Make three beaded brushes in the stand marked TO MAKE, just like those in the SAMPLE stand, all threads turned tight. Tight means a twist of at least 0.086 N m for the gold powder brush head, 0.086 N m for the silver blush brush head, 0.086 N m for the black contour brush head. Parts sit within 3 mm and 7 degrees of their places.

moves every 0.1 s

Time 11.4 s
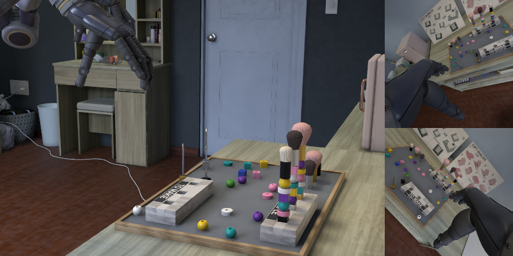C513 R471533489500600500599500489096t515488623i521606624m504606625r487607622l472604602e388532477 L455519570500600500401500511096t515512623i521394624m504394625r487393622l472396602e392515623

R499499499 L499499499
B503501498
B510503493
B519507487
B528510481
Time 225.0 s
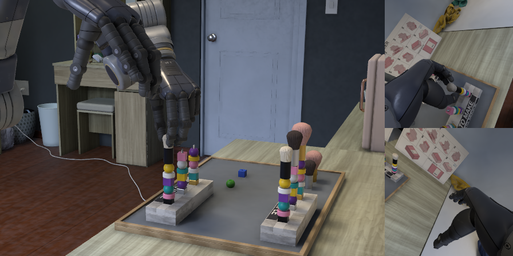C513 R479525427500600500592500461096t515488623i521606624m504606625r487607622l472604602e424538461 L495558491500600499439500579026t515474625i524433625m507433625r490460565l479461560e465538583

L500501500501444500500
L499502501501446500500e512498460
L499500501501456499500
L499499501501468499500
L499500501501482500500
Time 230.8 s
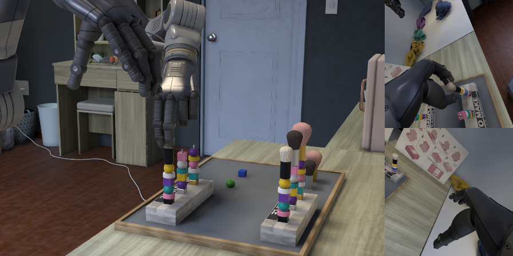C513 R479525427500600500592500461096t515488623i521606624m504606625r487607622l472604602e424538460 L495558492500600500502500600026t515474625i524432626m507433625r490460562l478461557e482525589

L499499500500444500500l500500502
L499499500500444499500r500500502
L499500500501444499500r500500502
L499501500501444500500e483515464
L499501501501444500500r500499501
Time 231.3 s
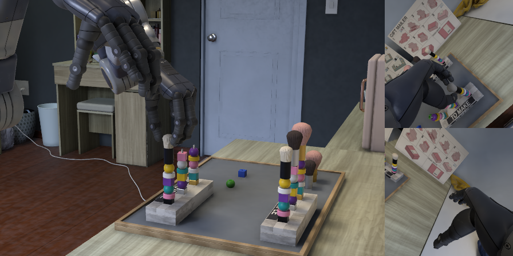C513 R479525427500600500592500461096t515488623i521606624m504606625r487607622l472604602e424538460 L495558491499600499414500551026t515474625i523432625m507433625r490461565l478460559e465539579

L499501501501447499500l501501501e512497458
L499501500501459499500
L499500500501474500500
L499500501501487500500
hold
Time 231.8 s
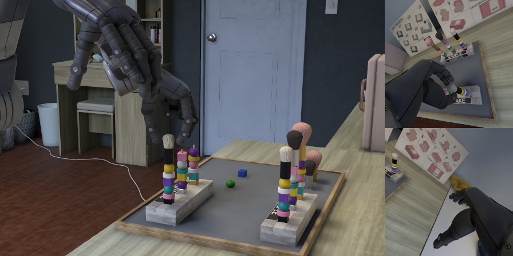C513 R479525427500600500592500461096t515488623i521606624m504606625r487607622l472604602e424538461 L495558491500600500400500499026t515474625i523432625m507433625r490460566l479461560e469537564

hold
hold
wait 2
Lt500494500i500505500m500505500
hold
L499500501i500506500m500505500
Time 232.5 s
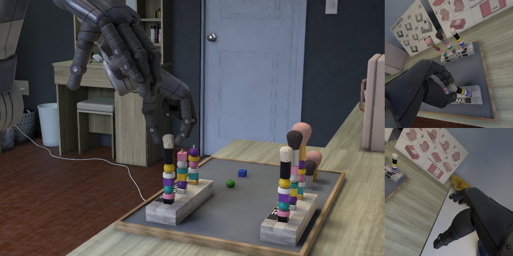C513 R479525427500600500592500461096t515488623i521606624m504606625r487607622l472604602e424538461 L495558491500600500400500500019t515470625i523436626m507437625r490460566l479461560e469537563

Lt500495500i500506500m500505500
Lt500499500i500502500m500501500
Lt501493498i500502499m500502499l500500499
Lt501487496i499504498m499504498r500500497l500500498
Lt502484495i499507498m499506497l501500497
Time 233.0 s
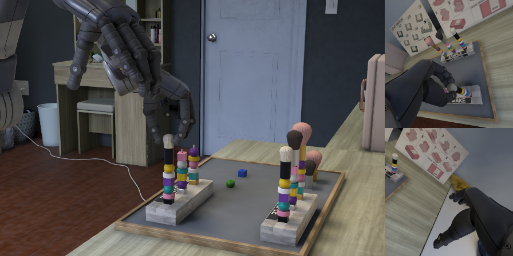C513 R479525427500600500592500461096t515488623i521606624m504606625r487607622l472604602e424538461 L495558491500600500400500500015t515468624i524438626m506438625r490460565l479461559e469537563

L499499501500506500500t501486495i499507497r500500497
L499499501500517500500i499509497m500507497r500500497l501499497
L499500501500531500500t501487496r500500497e492505527
L499500501500545500500r500500497l500500498
L499499501500553500500r500500497l500500498e492500539
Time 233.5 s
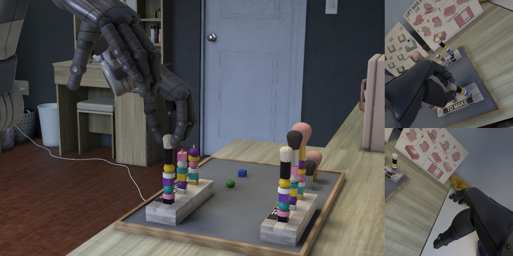C513 R479525427500600500592500461096t515488623i521606624m504606625r487607622l472604602e425538460 L495558491500600501410500543013t515467624i524438625m506439625r490460560l479461555e465539574

L499499501500556500500
L500499501500556500500r500499497l500499498
L500500501499556501500e537473527
L500500501500556501500
L500500501500556501500t502486496r499499499l500499499
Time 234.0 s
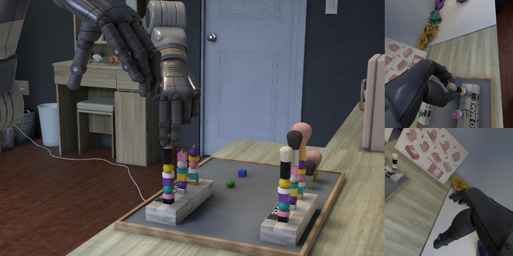C513 R479525427500600500592500461096t515488623i521606624m504606625r487607622l472604602e424538460 L495558491501600501491499600013t515467624i524439625m506440625r490459557l479460552e478529589

L499500500500556501500
L499499500499556501500
L499499500500556501500i498508498r500498499l500499499
L499499499500556500500
L499499499500556500500
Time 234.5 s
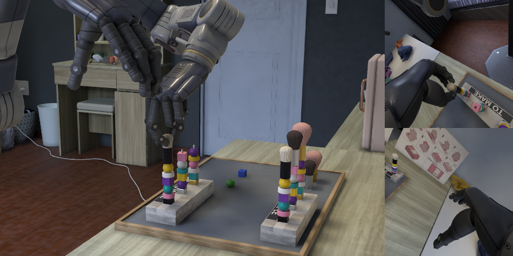C513 R479525427500600500592500461096t515488623i521606624m504606625r487607622l472604602e424538461 L495558491501600500582499557013t516467624i524438625m506440625r490457556l478458551e497513576

L499499500500556501500e518472448
L499499500500550501500
L499498499499538500500
L498498500499524500500
L499499501500511500500
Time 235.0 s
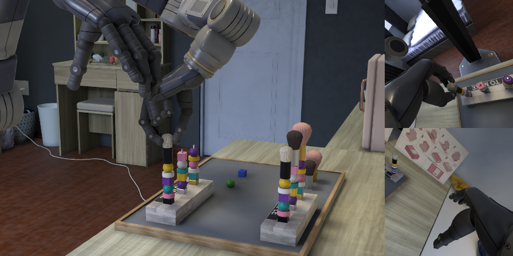C513 R479525426500600500592500461096t515488623i521606624m504606625r487607622l472604602e424538461 L495558491499600500598501482013t516467624i524438626m506440625r490457556l478458551e502503555

hold
Lt500486496
hold
L499499501500498499500t500493498i499505499m500503499
L499499501500497499500t501500500i500500501m500501500
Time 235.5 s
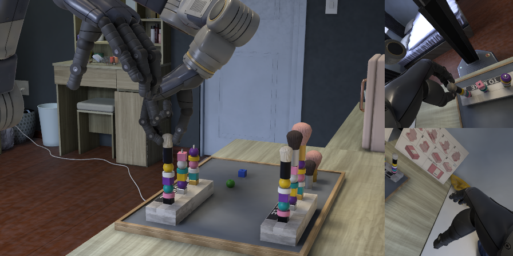C513 R479525427500600500592500461096t515488623i521606624m504606625r487607622l472604602e424538461 L495558491500600500598500480013t515467624i524438626m506439625r490457556l478458551e502503555

L499500501500492500500t500502500i500498500m500499500
L499500501500484500500t500502500i500497500m500497500e500504514
L499499501500471500500t500503499i500496499m500496499
L499500502500457500500t500504500i500496500m500495500r500501502l500501501
L499500502499448500500r500502505l501503503e487524549
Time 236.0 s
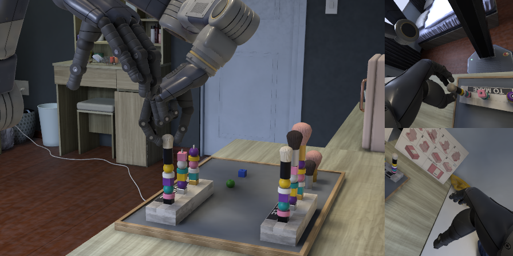C513 R479525427500600500592500461096t515488623i521606624m504606625r487607622l472604602e424538461 L495558491500600501599500514021t515471624i524434626m506436625r490457556l478458551e500508566

L499499501499444500500r500501504l500501504
L499499501500444500500i500500499r500502506l500501503
L498500501500445500500r500501505l501501505e472523537
L498500500500445500500
L498499500500444500500r500500502l501500504
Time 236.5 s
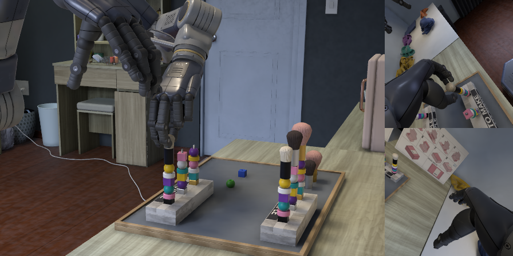C513 R479525427500600500592500461096t515488623i521606624m504606625r487607622l472604602e424538461 L495559491500600500528500596026t515473625i524433625m506433625r490459564l479461558e487522589

L499499500500444500500r500500502l500500502
L499499499500444500500
L499499499500444499500
L499500500501444499500
L499501501501444500500
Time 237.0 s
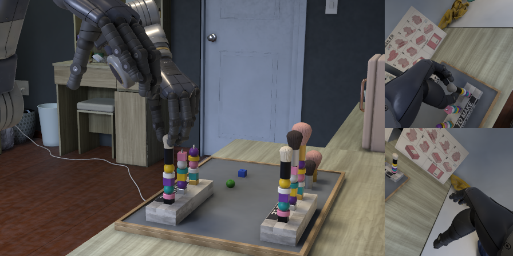C513 R479525427500600500592500461096t515488623i521606624m504606625r487607622l472604602e424538460 L495558491500600499431500573026t515473625i524433625m506433625r490459566l479461560e467537582

L499501501501444500500e500505458
L499501501501450500500
L500500501501461499500
L499500501501476499500
L499500501501490500500
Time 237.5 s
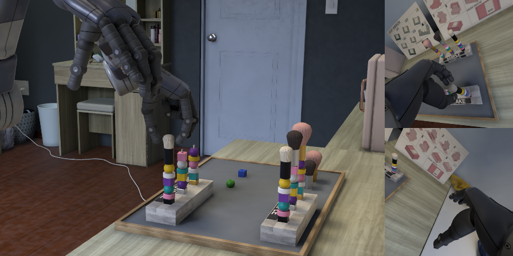C513 R479525427500600500592500461096t515488623i521606624m504606625r487607622l472604602e424538461 L495558491500600499400500502026t515473625i524433625m506433625r490459566l479461560e469537564

hold
L499500501501500500500
hold
hold
hold
Lt500495500i500503500m500504500
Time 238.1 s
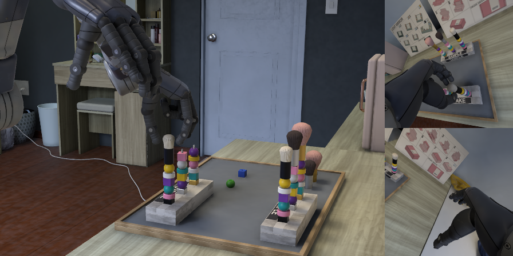C513 R479525427500600500592500461096t515488623i521606624m504606625r487607622l472604602e424538461 L495558491500600500400500500026t515473625i524433625m506433625r490459566l479461560e469537563

Li500504500m500505500
L499500501t500495500m500505500
Lt500495500i500504500m500505500
Lt499500500i500504500m500505500
Lm500500499
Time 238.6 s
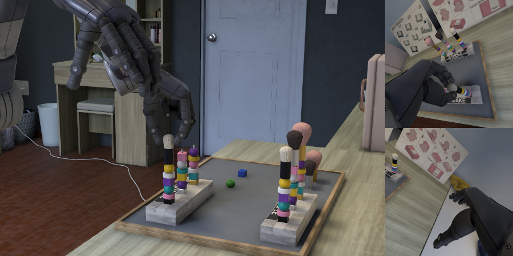C513 R479525427500600500592500461096t515488623i521606624m504606625r487607622l472604602e424538461 L495558491500600500400500500016t515469625i524437625m506439626r490459566l479461560e469537563

Lt500493498i499501500m500502499r500500499
Lt501486496i499501499m500503498r500500497l501499498
L499500501500502500500t502482494i499504498m500506497
L499499501500511500500t502485495i499506498m500507497r500500497l501500497
L499499501500523500500t501487496i499507498m500508497r500500497l500500497e495504522
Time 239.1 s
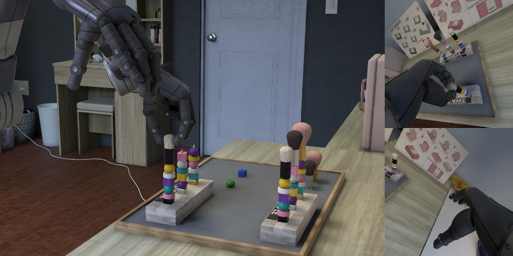C513 R479525427500600500592500461096t515488623i521606624m504606625r487607622l472604602e424538461 L495558491500600501400500507013t516466624i524437625m506438625r490459563l479460557e469537565

L499500502500538500500
L499500502500548501500r500500497l500500498e490502539
L499499501499552501500r500500497l500499498e500495539
L500499500499554500500
L500500500500554500500r500499497l500499498
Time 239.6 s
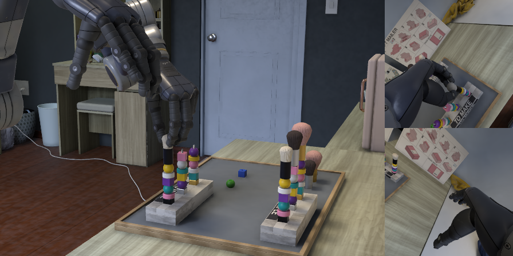C513 R479525427500600500592500461096t515488623i521606624m504606625r487607622l472604602e424538461 L494558491500600501440500580013t516467624i524437625m507439625r490460559l479460554e468536584

L499500501500553500500
L499500501500553501500
L499500501500554501500t500487496r499499499l500499498
L500500500500554501500
L500499500500553501500
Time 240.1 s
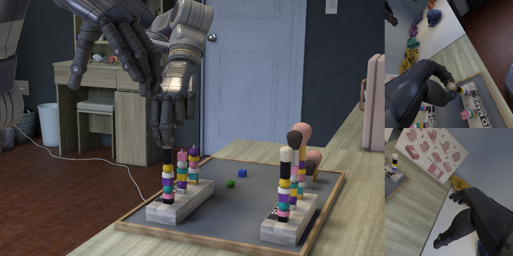C513 R479525427500600500592500461096t515488623i521606624m504606625r487607622l472604602e424538461 L495559491501600501535499594013t516467624i524437625m507439625r490458557l478459551e488520588

L499499500500554501500r500499499
L498499499500554501500
L499499499499554500500e523474453
L499499500499552500500
L499499500500543500500
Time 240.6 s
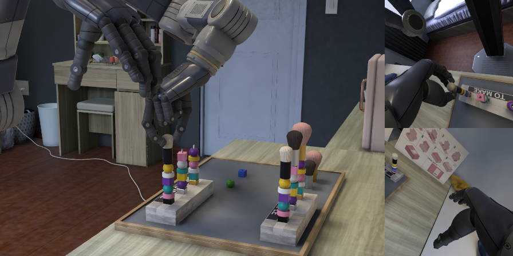C513 R479525427500600500592500461096t515488623i521606624m504606625r487607622l472604602e424538461 L495559491500600500595500530013t516467624i524437625m507439625r490457556l478458551e501507566

L498499500500531500500
L499499501500517500500
L499499501
hold
hold
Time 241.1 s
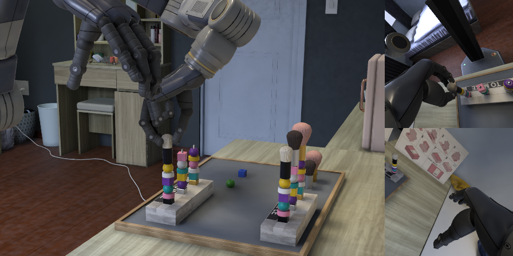C513 R479525427500600500592500461096t515488623i521606624m504606625r487607622l472604602e424538460 L495558491499600500600501492013t516467624i524437625m507439625r490457556l478458551e502504558

L499499501500498500500t499490497i499505499m499505498
L499499501500494500500t500497499i500502499m500502499e501499505
L499499501500484499500t500501500i500499500m500499500
L500499501500473499500t500502500i500498500m501498500
L499500501500461500500t500503500i500496500m500497500e492517537
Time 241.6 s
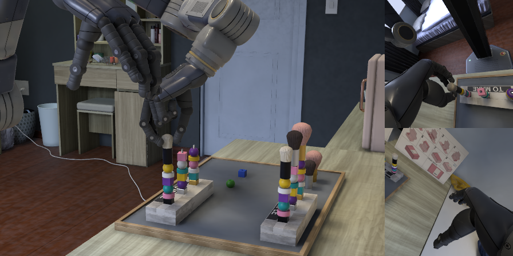C513 R479525427500600500592500461096t515488623i521606624m504606625r487607622l472604602e424538461 L495558491500600500599500515017t516469624i524436625m507438625r490457556l478458551e501506564

L499500502499451500500t500503500i500496500m500496500
L499500502500448500500
L499499501500447500500t500503500i499500500m500497500r500500503l500501503e477522541
L499499500500447500500i500501500r500501504
L498500500500447500500r500502507l501502506
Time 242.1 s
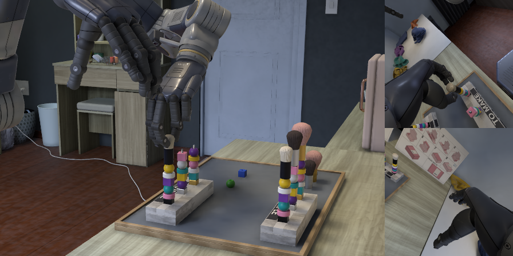C513 R479525427500600500592500461096t515488623i521606624m504606625r487607622l472604602e424538460 L495559491500600501544499590025t516473624i524433625m507433625r490458558l478459553e490518587

L498500500500447500500l501501503
L499499500500447500500t499501500r500500504
L499499500500447500500r500500502l500500502
L499500500500447499500r500500502
L500500500500447499500
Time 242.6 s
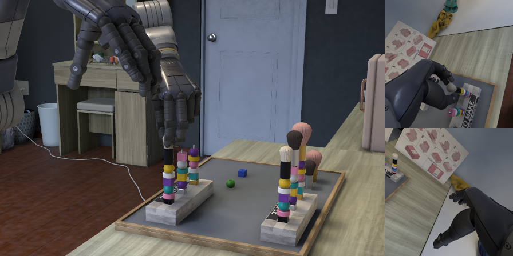C513 R479525427500600500592500461096t515488623i521606624m504606625r487607622l472604602e424538460 L494558491500600500449500586026t515474624i524433625m507433625r490459564l478461557e472533587

L500500500501447500500i500499500r500500502l500500502
L499501501502446500500e497507458
L499502501502447500500
L499501501501459499500l501500501
L498500500501474499500
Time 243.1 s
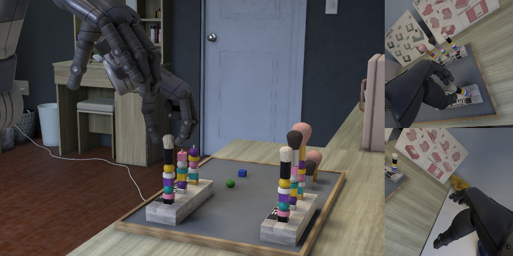C513 R479525427500600500592500461096t515488623i521606624m504606625r487607622l472604602e424538461 L495558491500600499401500511026t515474624i524432625m507433625r490459566l478461559e468538567

L499499501501487500500
hold
hold
L499500501
hold
hold
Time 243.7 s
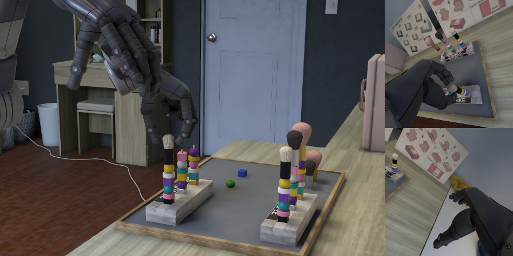C513 R479525427500600500592500461096t515488623i521606624m504606625r487607622l472604602e424538461 L495558491500600500400500500026t515474624i524432625m507433625r490459566l479461560e470537563

Lt500495500i500504500m500505500
hold
Li500504500m500505500
Lt500496500i500504500m500505500
Lt500501500i500504500m500501500
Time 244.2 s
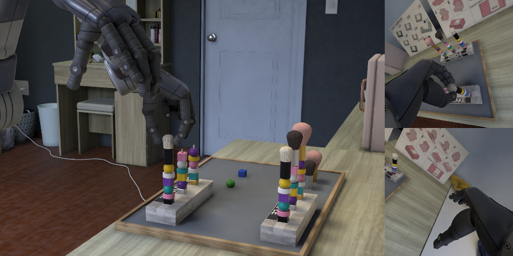C513 R479525427500600500592500461096t515488623i521606624m504606625r487607622l472604602e424538461 L495558491500600500400500500017t515470625i524438625m507438626r490459566l479461560e470537563

Li500505500
Li500505500
Lt501492498i499502499m499504498
Lt502482495i498505498m499508497r500500497l500500498
L499500501
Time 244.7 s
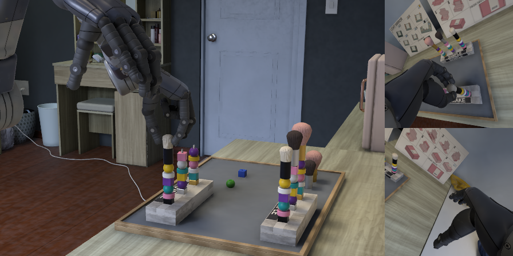C513 R479525427500600500592500461096t515488623i521606624m504606625r487607622l472604602e424538461 L495558491500600500400500500014t515468624i524440625m506439625r490459565l479461559e470537563

L499500501500506500500t502483495i499507497m500508497r500500497l501500497e502500506
L499500501500517500500t502481494i499509497m500510496r500500497
L500500501500530500500t502479493i498510497m500511496r500500497l501500498
L499500501500542500500i498510497r500500497l500500498e490503537
L499500501499549500500t501478492i498511496m499511495r500500497l500500498
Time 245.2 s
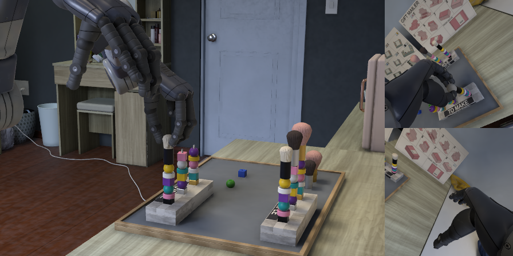C513 R479525427500600500592500461096t515488623i521606624m504606625r487607622l472604602e424538461 L495558491500600501413500549013t516468624i524440625m507440625r490459561l479460555e467538574

L499500501499551500500t501475490i498512495m499512494l500500498e505492538
L499500501500551500500t501472488i497514494m499514493r500499497l500499498
L499500501500552500500l500499498
L499500500500552501500t501472488r500499498l500499498
L500500501500551501500r500499498
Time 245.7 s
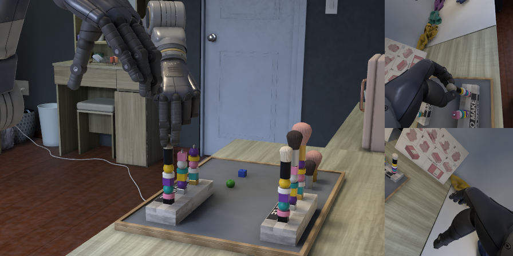C513 R479525427500600500592500461096t515488623i521606624m504606625r487607622l472604602e424538460 L494559491500600501491499600012t517467624i523440625m506440625r490459557l479459552e478528590

L500500501500551501500
L499500500500552500500t499472488i498515494r499499499l500499499
L499499499500552500500
L499499499500552501500
L499499499500547501500
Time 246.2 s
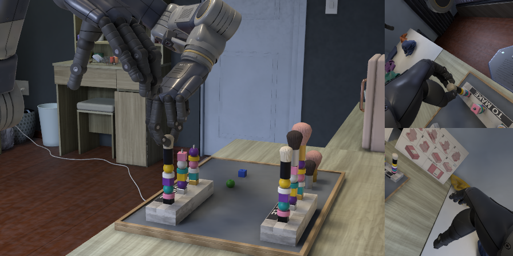C513 R479525427500600500592500461096t515488623i521606624m504606625r487607622l472604602e424538461 L495559491500600500576500565012t518467624i524440625m506441624r490458556l478458551e496514581

L498499500499537500500t497476490i497514495m500512495r500499499
L498499500499524500500t495478492i498512496m500510496
L498499501500511500500t495475490i498514495m500511495
L499499501t495473488i498516494m500512494
L499499501i497515494
hold
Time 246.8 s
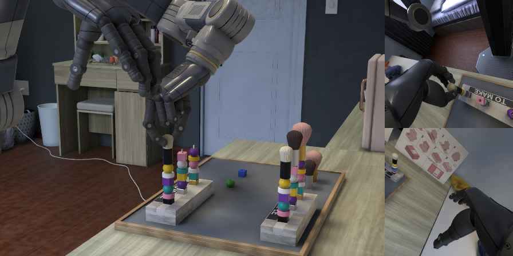C513 R479525427500600500592500461096t515488623i521606624m504606625r487607622l472604602e424538461 L495559491500600500591500541012t519467624i524440625m507441625r490457555l478458551e500510571

Lt494473488
hold
hold
L499499501500501500500
hold
Lt493473488
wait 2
Lt495486495i499508497m499506497
Lt501500500i500501500m500501500
Lt500501500i500498500m500499500
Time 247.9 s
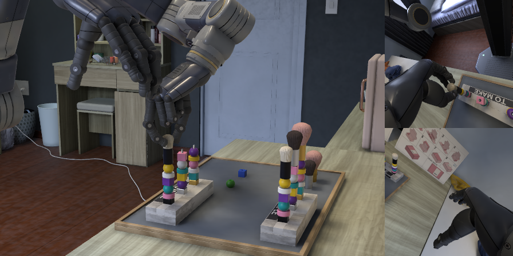C513 R479525427500600500592500461096t515488623i521606624m504606625r487607622l472604602e424538461 L495558491500600500591500541014t519469624i525439625m506441625r490457555l478458551e500510571

Lt500502500i500497500m501497500
L499499500t499503500i500496500m500496500
Lt498506500i499494500m500492500r500501502l500501501
Lt497505500i499496500r500502506l501503503
Lt497503500r500501504l500501504
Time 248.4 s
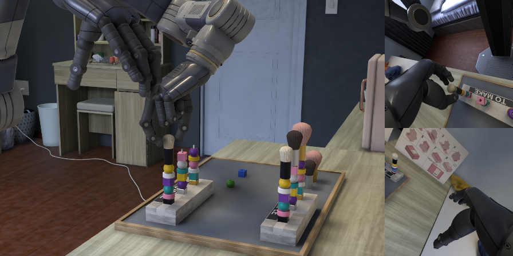C513 R479525427500600500592500461096t515488623i521606624m504606625r487607622l472604602e424538461 L495558491500600500592500540027t518474624i524432625m506433625r490458558l478460552e500510571

Lr500503504l500501503
Lr500501505l500499504
Ll501501504
Ll501501504
Lr500500502
hold
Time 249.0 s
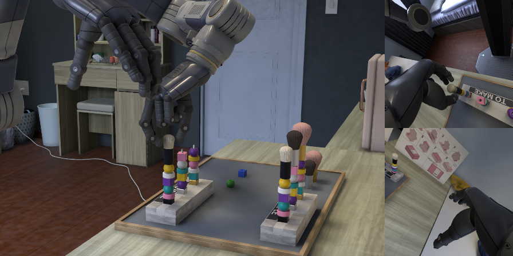C513 R479525427500600500592500461096t515488623i521606624m504606625r487607622l472604602e424538461 L495558491500600500592500540028t516475624i524432625m506431625r490460566l479461559e500510571

hold
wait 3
L499500501500498500500t500497500i500501500m500501500e501498502
L499500501500495500500t500493498i500504499m500503499r500499498l500499498e500499505
L499499501500488500500t500498500i500501500m500501500r500499500l501500500e497504511
L499499501500479500500t499501500r500500501l500500501
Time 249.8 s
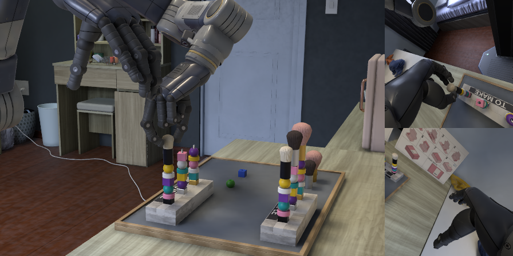C513 R479525427500600500592500461096t515488623i521606624m504606625r487607622l472604602e424538461 L495558491500600500585500552023t516471624i524434625m506433625r490459565l479461559e499510574

L499500501500470500500
L499500501500463500500i500499500
L499500501500459499500e481515529
L499499501500459499500
L498499500500459500500
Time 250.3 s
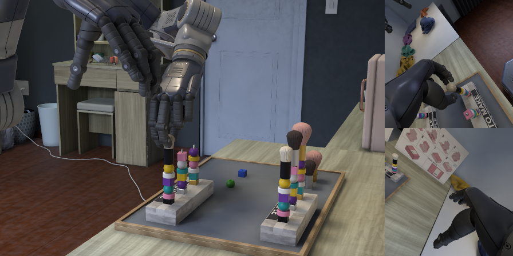C513 R479525427500600500592500461096t515488623i521606624m504606625r487607622l472604602e424538461 L495558491501600500530499595026t515473624i524433625m507433625r490460566l478461560e490518588

L498499500500460500500
L499500500500464500500
L500500500500471500500
L500499500500483500500
hold
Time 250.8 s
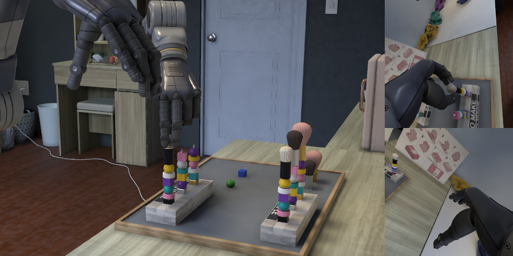C513 R479525427500600500592500461096t515488623i521606624m504606625r487607622l472604602e424538461 L495558491500600500480500598026t515473624i524433625m507433625r490460566l478461560e480527591

L499500501
hold
Lt500497500i500504500m500504500
Lt500496500
Li500505500m500505500
Lt500497500i500505500m500505500
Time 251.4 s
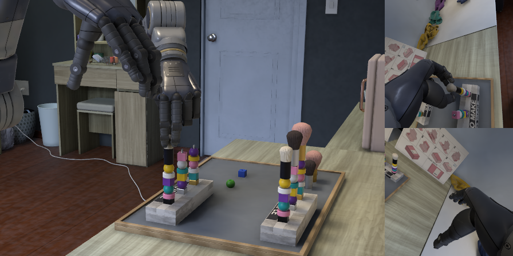C513 R479525427500600500592500461096t515488623i521606624m504606625r487607622l472604602e424538461 L495558491500600500481500598018t515470624i524437625m507436625r490460566l478461560e479527591

Lt500497500i500505500m500505500
Lt500501500i500505500m500499500
Lt500495499i500502499m500502499
Lt502483495i499507498m499508497r500500497l501500498
Lt503472489i498511495m499513494
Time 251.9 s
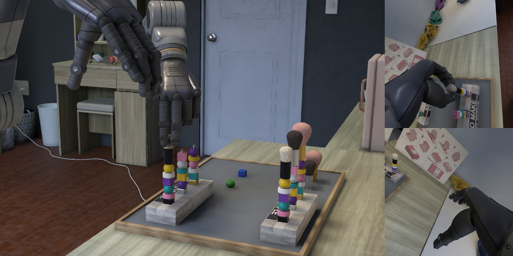C513 R479525427500600500592500461096t515488623i521606624m504606625r487607622l472604602e424538461 L495558491500600500481500598015t515469624i524440625m506439625r490460566l478461560e479527591

Lt502479492i498510496m499510495r500500497l501499497
L499500500500502500500t502479493i498511496m500511495r500500497l501500497
L499500500500512500500r500500497l501500497
L499499501500523500500t502478492m500512495r500500497l500500498
L499499501500532500500i497512496r500500497l500500498
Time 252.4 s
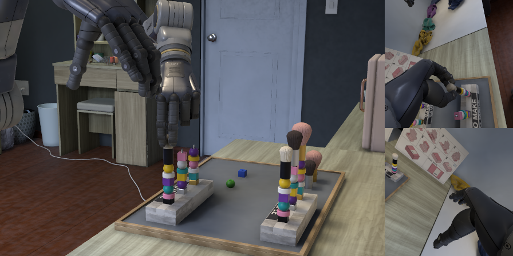C513 R479525427500600500592500461096t515488623i521606624m504606625r487607622l472604602e424538461 L495559491500600501498499600012t517468624i525441625m507440625r490460561l479461555e483524591

L499499500499538500500l500500498
L499499500499541500500t498475490i497514495m499511495r500499497l500499498
L499499500500542500500t495472488i497516493m499511495l500499498
L498499500500542500500t493472488i497517493e523480472
L498499500500541500500t492472488r500499499l500499499
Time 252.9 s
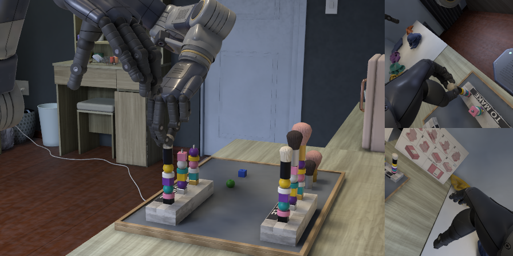C513 R480525427500600500592500461096t515488623i521606624m504606625r487607622l472604602e424538461 L495559491500600500561500580010t523467624i524440626m506443624r490459558l479460552e496513582

L499499500499536500500t491473488l500499499
L499498501499529500500
L498498501500517500500t489473488i497518493r499499499l500499499
hold
hold
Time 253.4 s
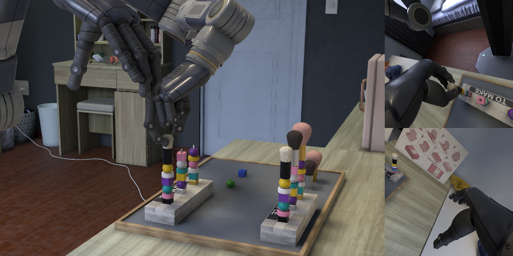C513 R479525427500600500592500461096t515488623i521606624m504606625r487607622l472604602e424538461 L495559491500600500591500541010t523466624i524439626m505443624r490458556l478458551e500509572

L499499501500501500500t487473488r500499499
hold
Lt486473488
hold
Lt485473488
hold
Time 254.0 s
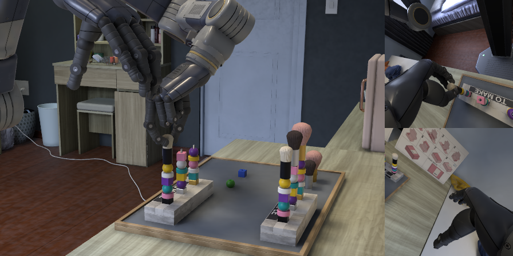C513 R479525427500600500592500461096t515488623i521606624m504606625r487607622l472604602e424538461 L495559491500600500591500541010t522466624i524439626m505443624r490457556l478458551e500509572

hold
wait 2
Lt493486495i499509497m500505498
Lt500500499i500501500m500501500
Lt500502500i500498500m500498500
Lt499503500i499497500m500497500
